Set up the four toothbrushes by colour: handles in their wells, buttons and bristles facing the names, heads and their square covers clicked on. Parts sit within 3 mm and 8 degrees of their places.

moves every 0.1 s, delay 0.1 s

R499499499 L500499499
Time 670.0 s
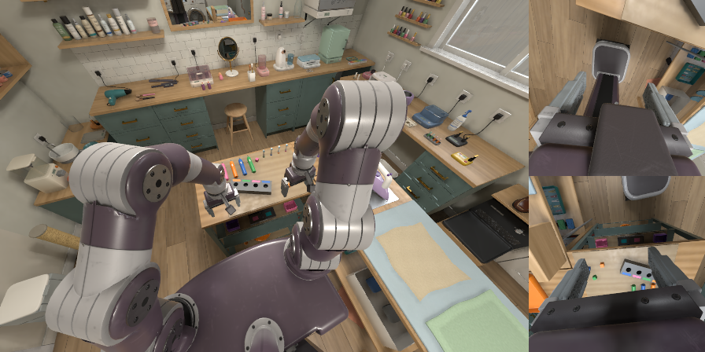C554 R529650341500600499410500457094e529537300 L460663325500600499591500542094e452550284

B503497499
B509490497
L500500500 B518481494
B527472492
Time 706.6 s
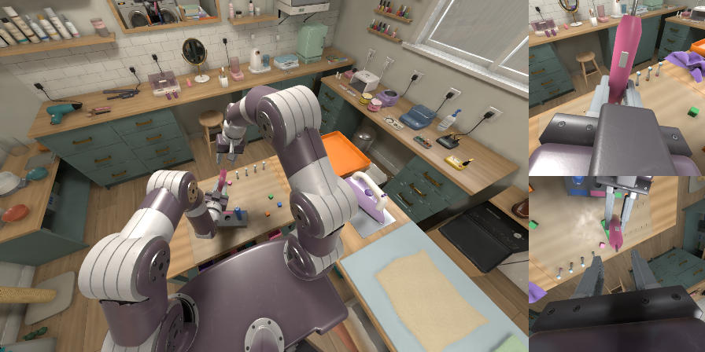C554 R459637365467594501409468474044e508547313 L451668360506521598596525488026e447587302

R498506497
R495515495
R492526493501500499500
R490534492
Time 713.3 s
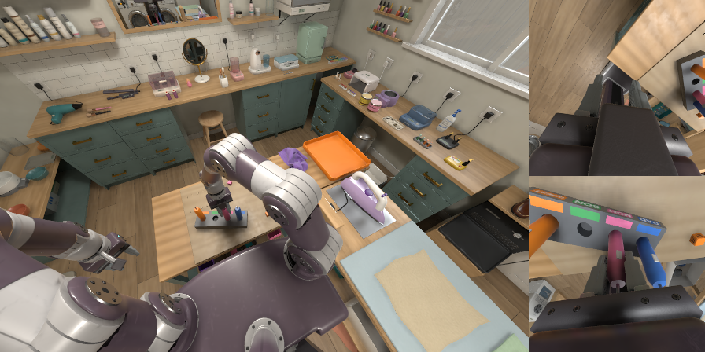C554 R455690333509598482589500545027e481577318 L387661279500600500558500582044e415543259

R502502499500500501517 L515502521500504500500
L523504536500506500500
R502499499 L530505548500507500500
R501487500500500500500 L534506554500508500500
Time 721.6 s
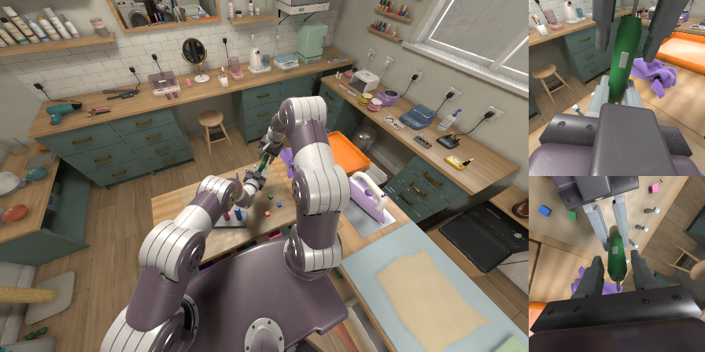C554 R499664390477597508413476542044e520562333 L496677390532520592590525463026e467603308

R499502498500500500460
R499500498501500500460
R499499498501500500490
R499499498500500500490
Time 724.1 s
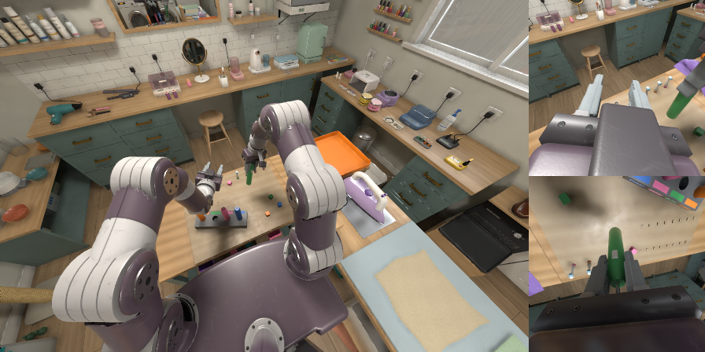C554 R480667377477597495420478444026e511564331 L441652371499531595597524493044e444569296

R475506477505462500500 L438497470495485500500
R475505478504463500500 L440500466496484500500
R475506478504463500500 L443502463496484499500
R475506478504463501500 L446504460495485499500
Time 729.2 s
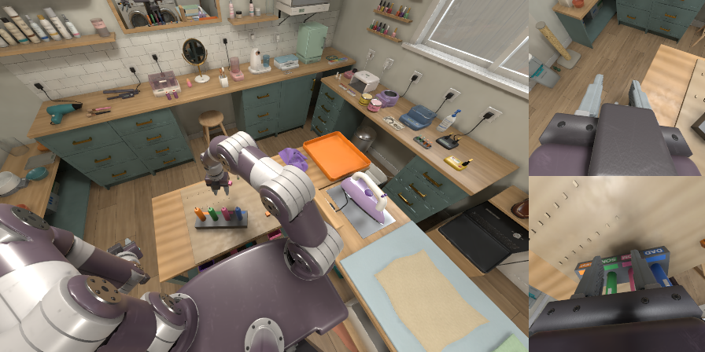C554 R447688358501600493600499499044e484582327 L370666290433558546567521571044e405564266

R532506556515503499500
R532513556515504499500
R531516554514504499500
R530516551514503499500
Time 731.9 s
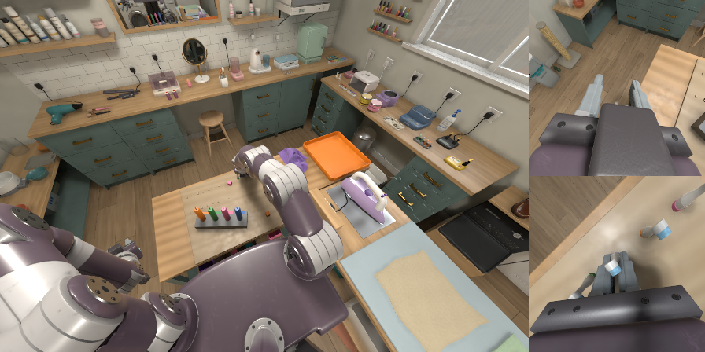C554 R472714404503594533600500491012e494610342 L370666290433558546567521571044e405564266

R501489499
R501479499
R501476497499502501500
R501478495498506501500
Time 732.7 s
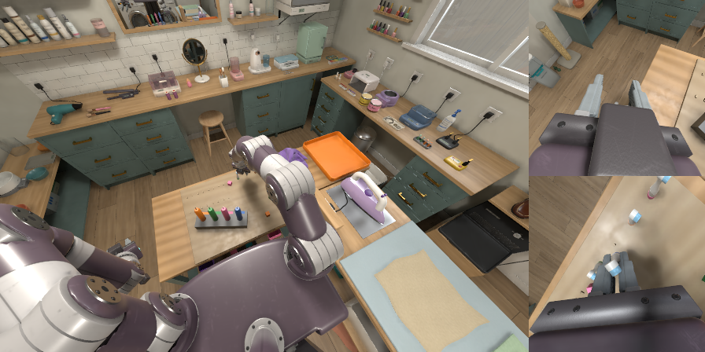C554 R472699399506596528593505463012e494596340 L370666290433558546567521571044e405564266

R501486475495537507500e500489491
R501486475495538507500
R500486475494538507500
R500487474494537507500
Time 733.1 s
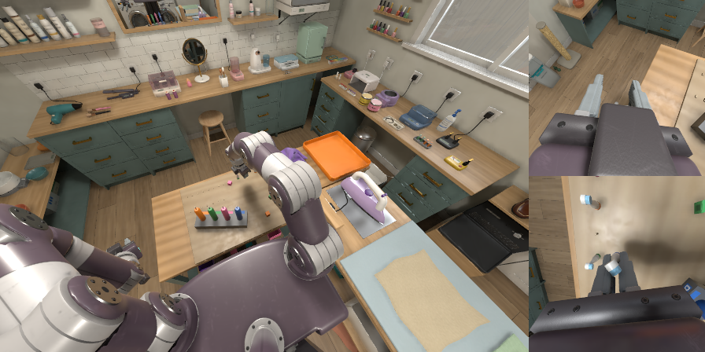C554 R472693388508598517557509419012e494589336 L370665290433558546567521571044e405563266

R500487474494537507500
R499486475494538507500
R499486475495538507500
R499486475495537506500
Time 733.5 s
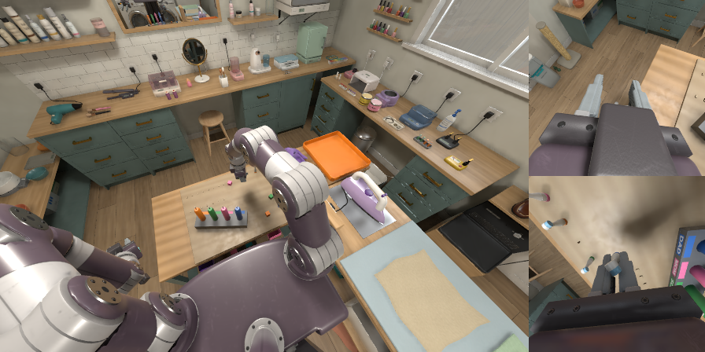C554 R472687378504600506504506400012e496582332 L370665290433558546567521571044e405563266

R499486475494537504500
R500486475493538502500
R500486475492538499500
R500486475491537498500
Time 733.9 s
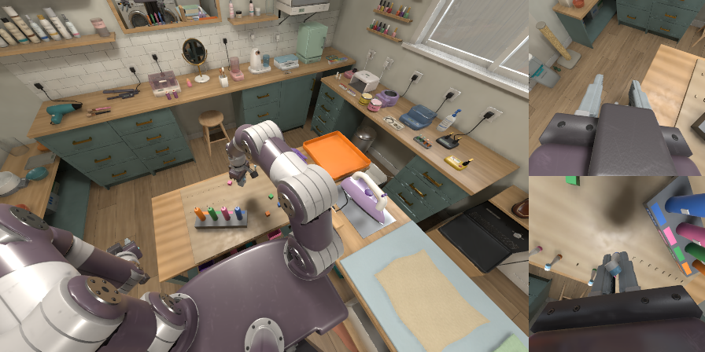C554 R471682368500600498456498410012e498575328 L370665290433558546567521571044e405563266

R500485475491537497500
R500485475491538497500
R500486475492538497500
R499486475492537497500
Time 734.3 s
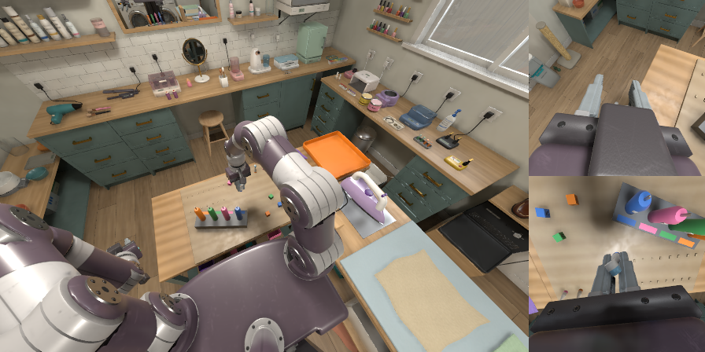C554 R471675356499599484411492456012e499570325 L370665290433558546567521571044e405563266

R499486474491537498500
R499487474491538498500
R499493473492537497500
R499498472492535497500
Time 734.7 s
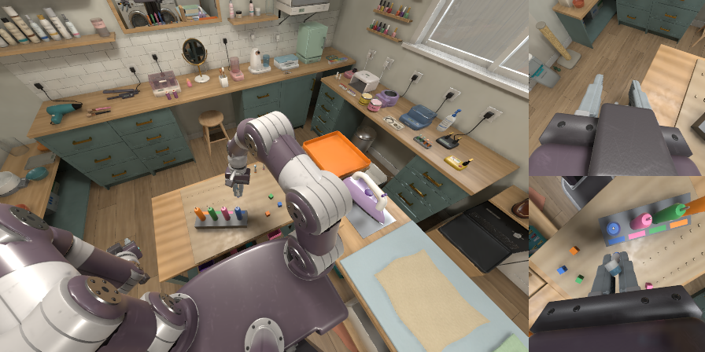C554 R470670345492596475401495512012e501564321 L370665290433558546567521571044e405563266

R500501476493528498500
R500502484496519499500
R501501492498509500500
hold
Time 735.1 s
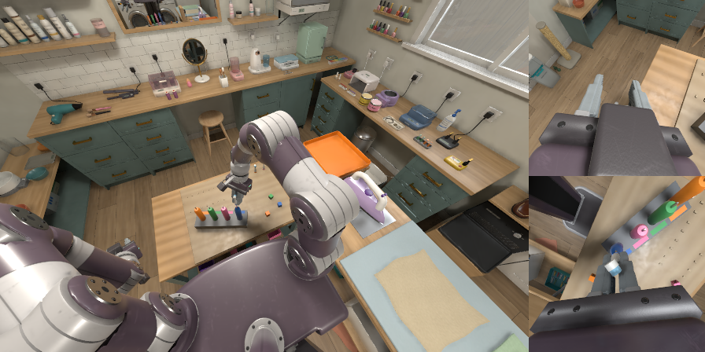C554 R470670337485595472411500546012e503561318 L370665290433558546567521571044e405563266

R501499499
R500499499500500500500
hold
R501500499
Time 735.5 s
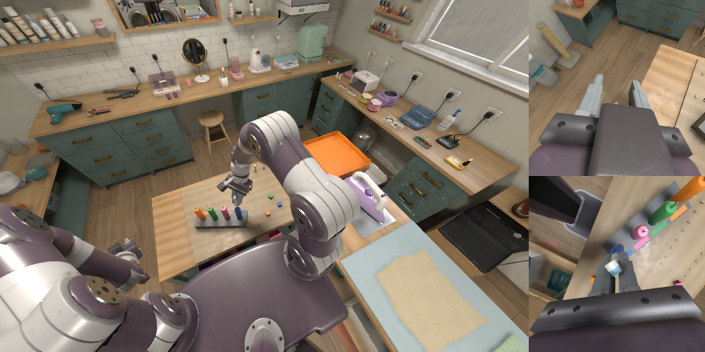C554 R470670336485595471412500547012e503561317 L370665290433558546567521571044e405563266

R501501499499497500500
R500502498498494500500
R500504498498494500500
R500506498499495500500
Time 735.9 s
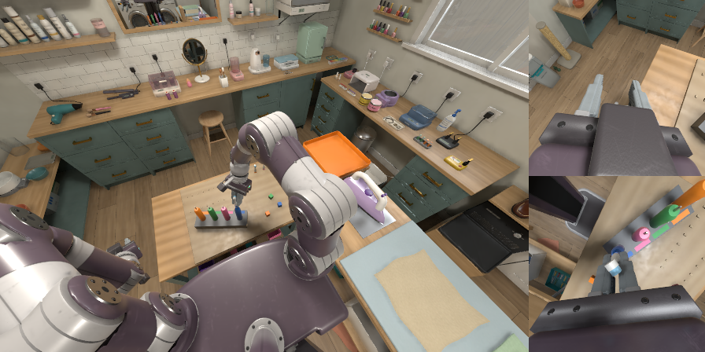C554 R469671336486594469409501542012e502562318 L370665290433558546567521571044e405563266

R501509499
R501511499500499500500
R501514499
R501516499
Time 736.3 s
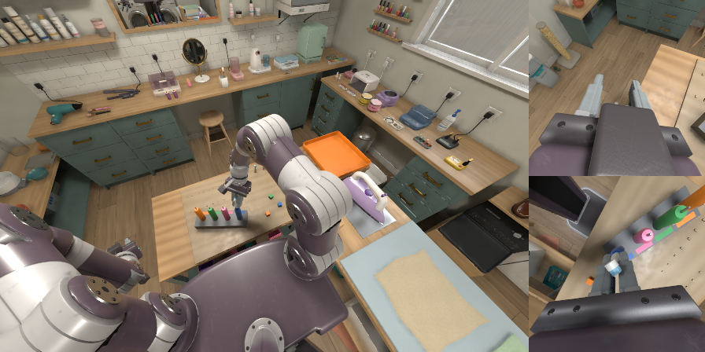C554 R469675336488594467408502539012e501565320 L370665290433558546567521571044e405563266

R501515499
R501514499e499511501 Le499500500
R502513499
R502512498
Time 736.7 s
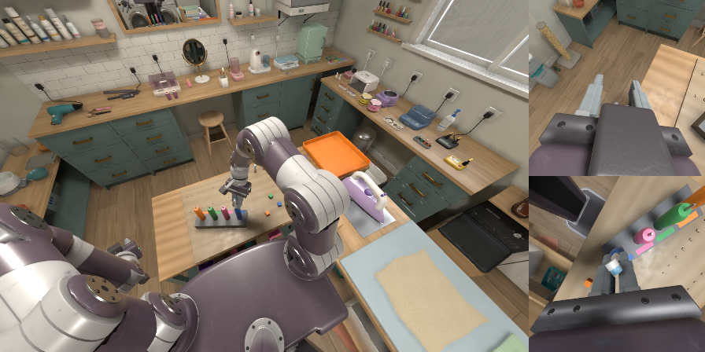C554 R469677337487593466408501539012e500568323 L370665290433558546567521571044e404563267

R501507498
R501501499
R502495499
R502490499
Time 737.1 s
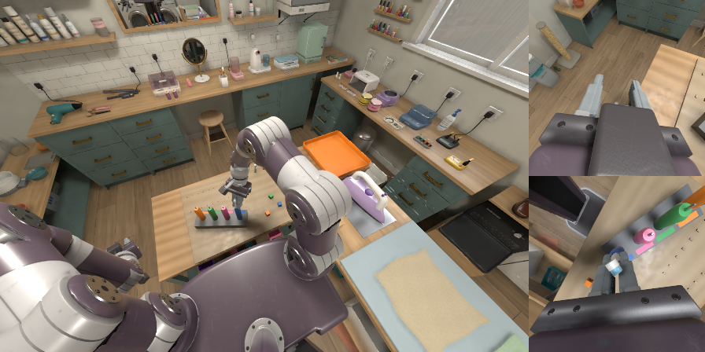C554 R469677336487594467408501539012e500567321 L370665290433558546567521571044e405563266

R501491498
R502496498
hold
R501499500
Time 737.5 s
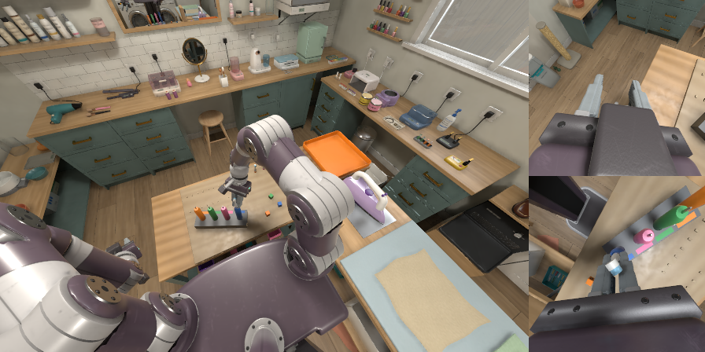C554 R469674336487594467408501539012e501565320 L370665290433558546567521571044e405562266

hold
R501502499
R501504499
R501505499
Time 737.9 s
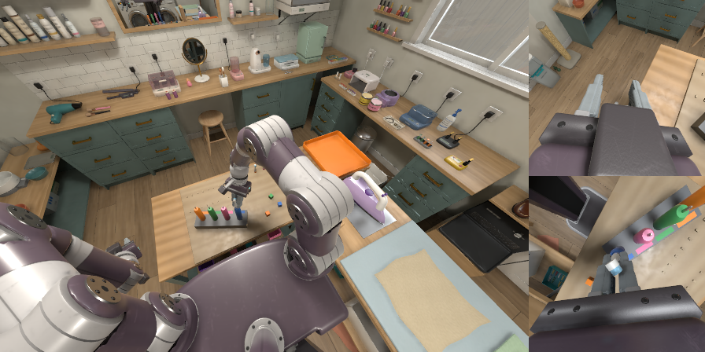C554 R469675335488594467408501539012e501566320 L370665290433558546567521571044e405562266

R501505499
hold
R501500500500500500519
hold
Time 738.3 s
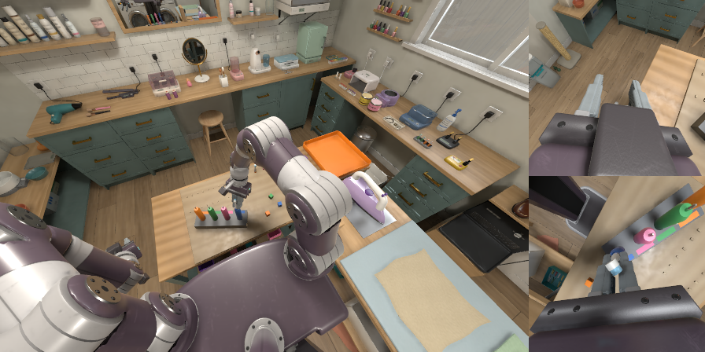C554 R469677335488594467408502539012e500567321 L370665290433558546567521571044e405563266

hold
hold
R502499501
R506497509500499500500
R509494519501497500500
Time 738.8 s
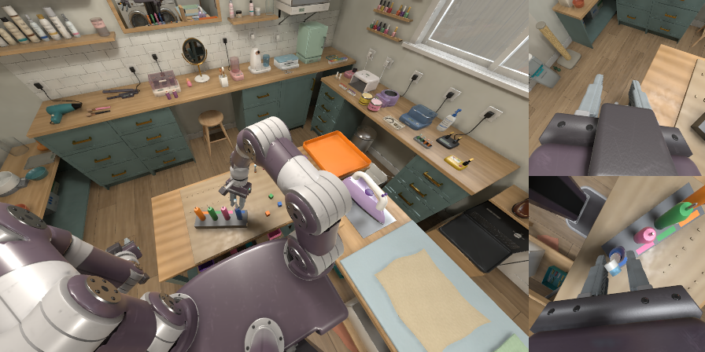C554 R469677336488594467408502539031e500567321 L370665290433558546567521571044e405563266

R512496528503489501500
R513499534504479503500
R511504532506470504500e497509516
R508507529508464504500e494509514
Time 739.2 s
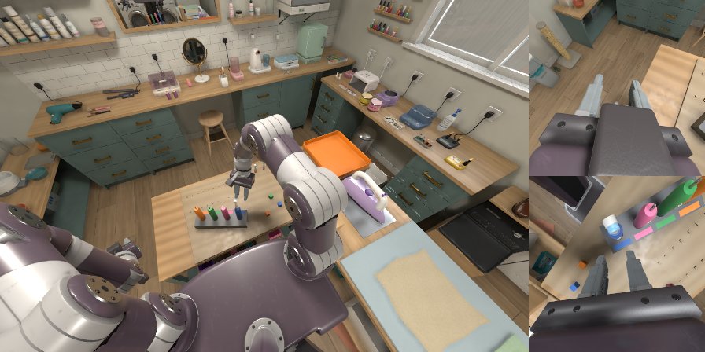C554 R473676346490594468404499528031e502569326 L370665290433558546567521571044e405563266

R506509528509462504500
R506510528509461504500
R506509528509461504500
R505509529509461504500
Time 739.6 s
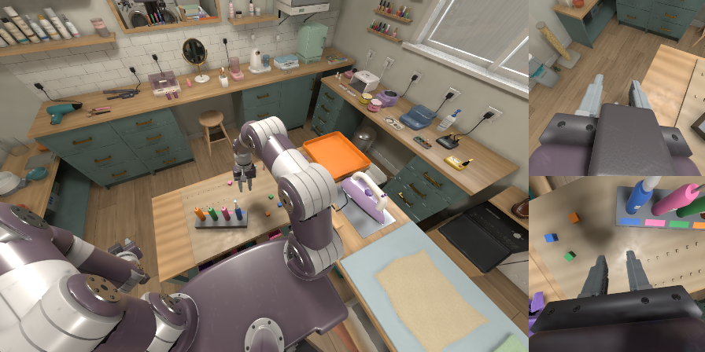C554 R476680359499597475404493474031e500575331 L370666290433558546567521571044e404564266

R505509530509461504500
R505509529509461504500
R505509529507461502500
R506509529506461499500
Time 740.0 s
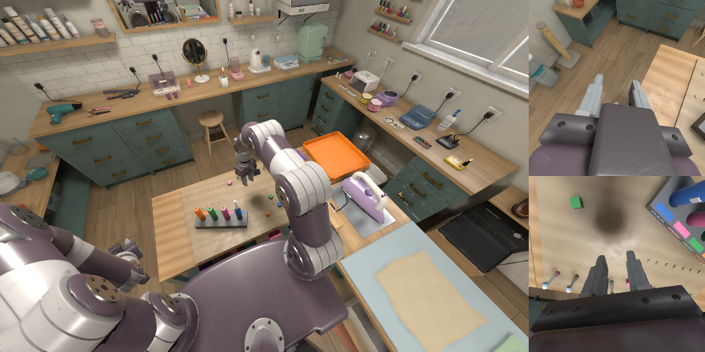C554 R479685373503599490441494420031e500579335 L370666290433558546567521571044e404563266

R506509529505461496500
R506509529505460493500
R506509530505460492500
R506508530505461492500
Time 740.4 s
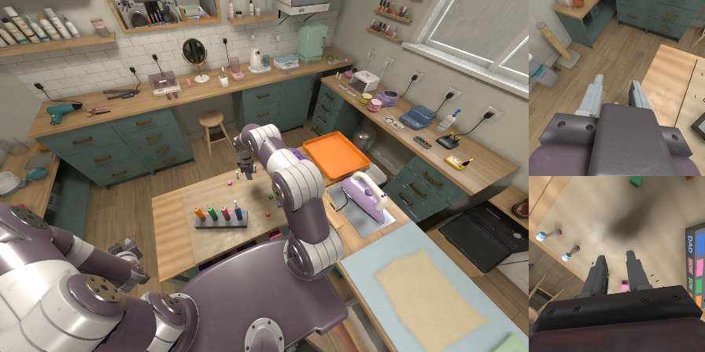C554 R481689387511599500496501400031e498587339 L370666290433558546567521571044e404563266

R506508529504461492500
R506508530504461492500
R505508530505461493500
R504508529505463493500
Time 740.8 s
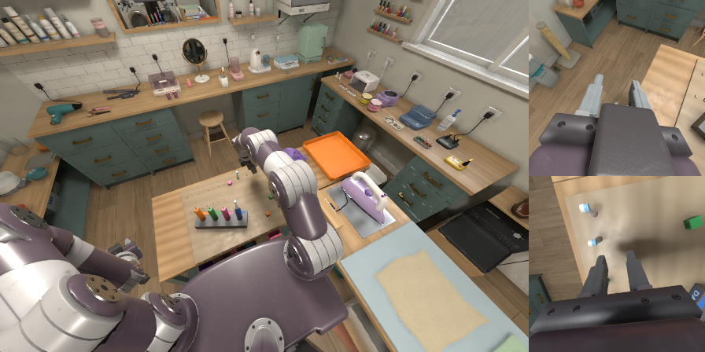C554 R484693400518597514553503415031e497594343 L370666290433558546567521571044e404563266

R503506522504471494500
R502503515503480496500
R501501507502489498500
hold
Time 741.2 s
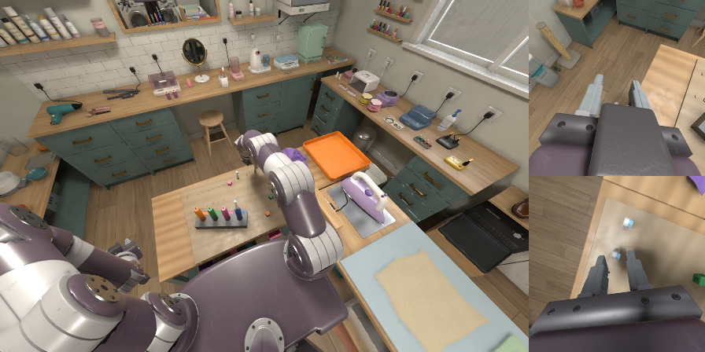C554 R485696409518595526582500443031e498598345 L370666290433558546567521571044e404563266

hold
R500500499500500500500
hold
R501505498500498500500
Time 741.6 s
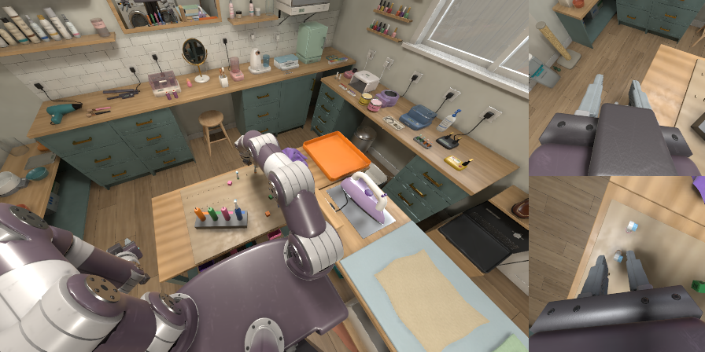C554 R485696411517594528586500448031e498599345 L370666290433558546567521571044e404563266

R500515497500494500500
R500527497500493500500
R500536498500494501500
R500534499500496501500
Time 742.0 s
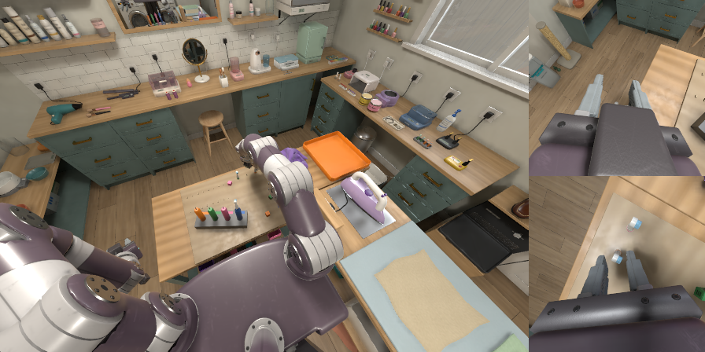C554 R484701410516595529588499453031e498603346 L370666290433558546567521571044e404563266

R500522499
R500509499501499500468
R501502499
R501500498
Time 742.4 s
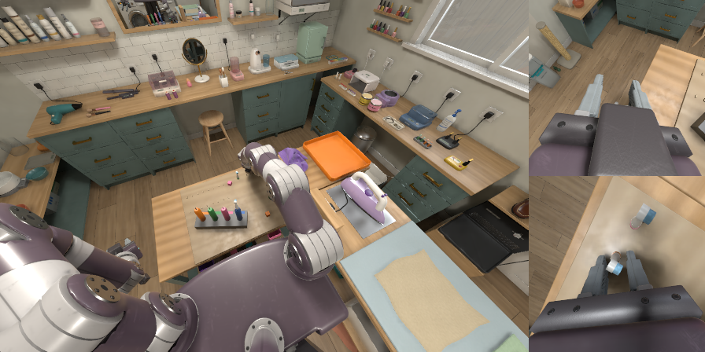C554 R484714410514595529591500458020e498612346 L370666290433558546567521571044e404563266

hold
hold
hold
R501494499
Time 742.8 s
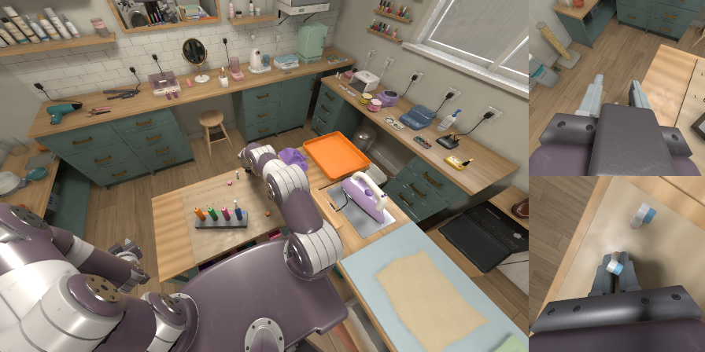C554 R484714410514595530591500458013e498612346 L370666290433558546567521571044e404564266

R501483499
R500476498500502501500
R498476496499504501500
R494479491499510502500
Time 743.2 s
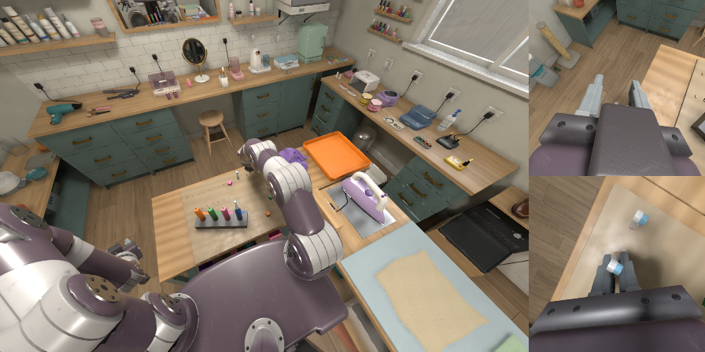C554 R484707409513595529590501456013e498607346 L370666290433558546567521571044e404563266

R488479484499521505500
R482480478498529508500
R478483474497534510500
R478486471497537510500
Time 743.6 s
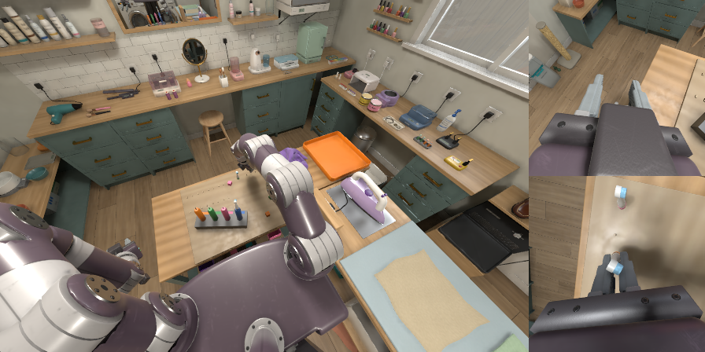C554 R478698402514596523570507429013e495598343 L370666290433558546567521571044e404564266

R477486471497537510500
R476486472497537510500
R476486472497537510500
R476486472497537511500e496488488
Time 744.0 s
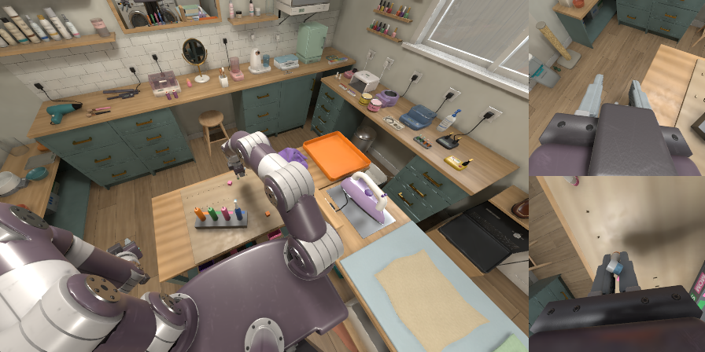C554 R467693390510599513519511403013e491592338 L370666290433558546567521571044e404564266

R476486472497537511500e497487487
R476485472497537510500e496486488
R476485472496538510500e496486487
R476486473495538508500
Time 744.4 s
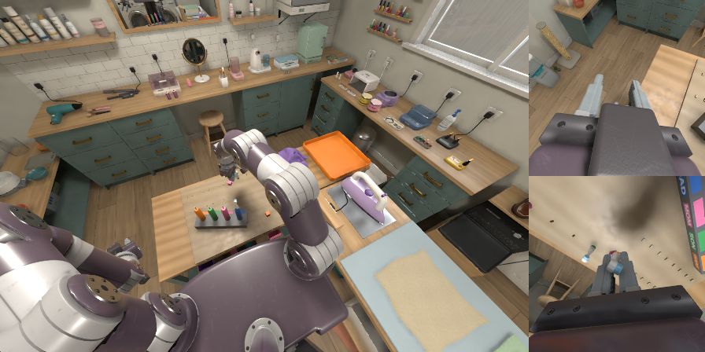C554 R457686378500600507463507407013e489585332 L370665290433558546567521571044e404563266

R476486473494537506500
R476486472492537503500
R477485471491537501500
R477485471490537501500
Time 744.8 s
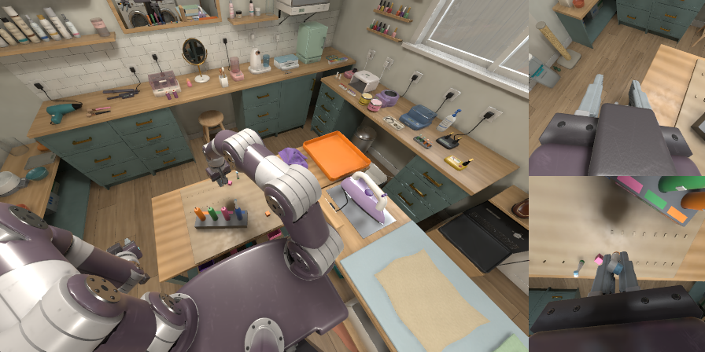C554 R447681368496600501423497436013e486580327 L370665290433558546567521571044e404563266

R477485471489537501500
R477485471489537501500
R476485472489538501500
R476486472489538501500
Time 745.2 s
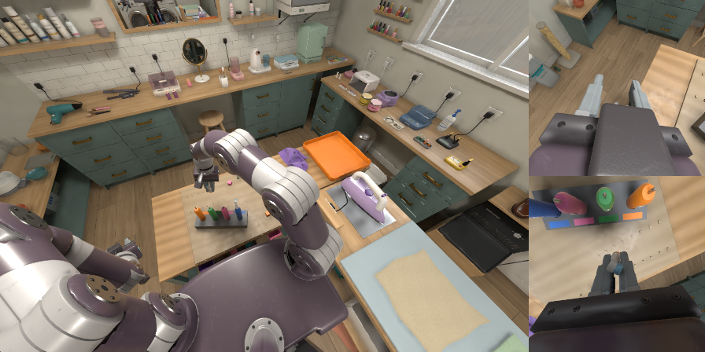C554 R436674354492599488400491496013e483577323 L370665290433558546567521571044e405563266

R477486472489537500500
R481490471489537500500
R488495470490537501500
R494499473491532501500
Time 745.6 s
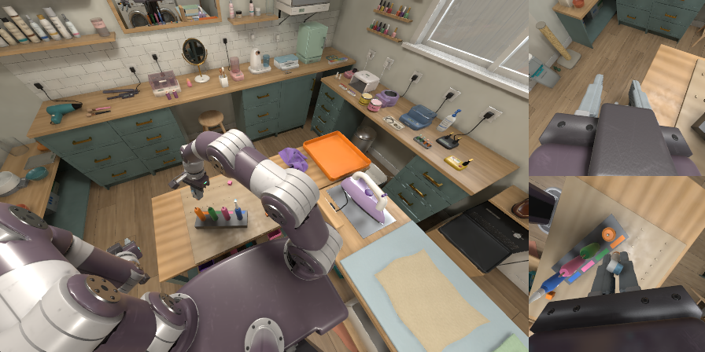C554 R427670343484597481411494545013e481574318 L370665290433558546567521571044e405563266

R499501480493523501500
R501502488496514500500
R501500495
hold
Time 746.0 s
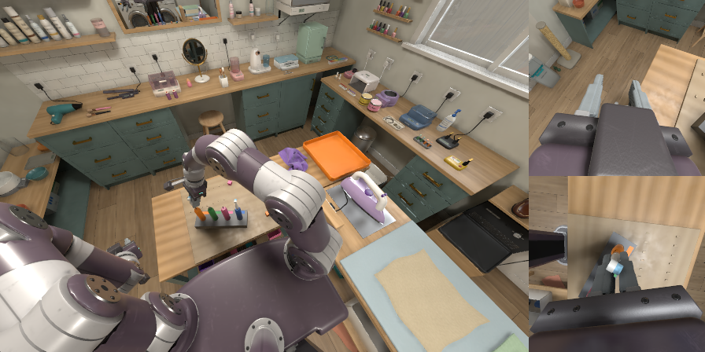C554 R425670334476595479434500575013e482571315 L370665290433558546567521571044e404563267

hold
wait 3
R502499499
hold
hold
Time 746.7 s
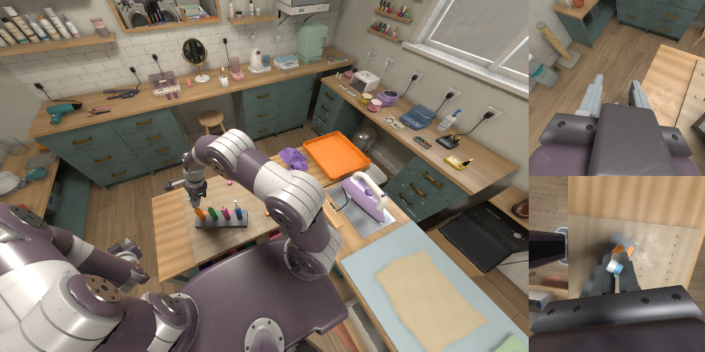C554 R425670334476595479434500575013e482571314 L370665290433558546567521571044e405563266

R502501500499500501500
R502503501
R502505501
R502507501
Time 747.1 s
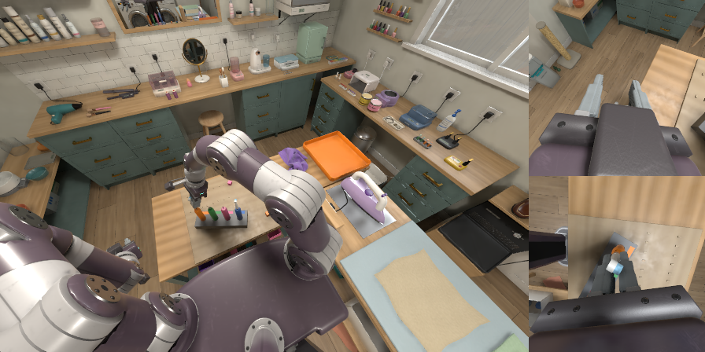C554 R425671334476594478434501575013e482571315 L370665290433558546567521571044e405563266

R501509500
R501511500
R501514500
R502516499
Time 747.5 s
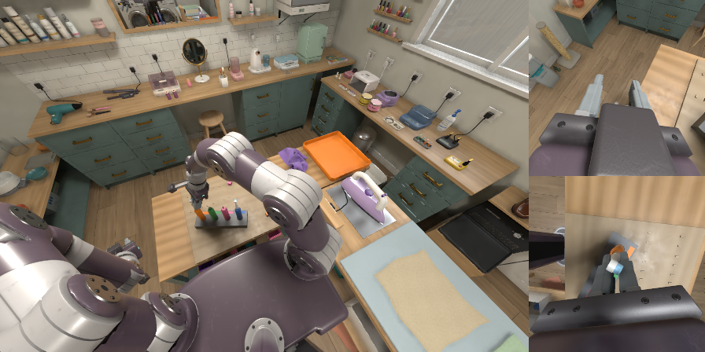C554 R425675334476594478434500575013e481574316 L370665290433558546567521571044e405563266

R502515499
R503515499
R502513499
R502512499
